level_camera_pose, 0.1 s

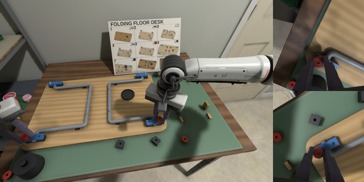R 97 478 277, 0 100 0, -88 0 48, 25. L -421 479 200, 1 100 -1, 73 0 68, 25. Base. Camera 539, 0 74 67, 100 0 0
R524620319500600500412500548025 L395620300501600499573500568025 B500500500

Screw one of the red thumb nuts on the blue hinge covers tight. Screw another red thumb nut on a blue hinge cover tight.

R524620319500600500442500582019 L394620300500600500596500530018
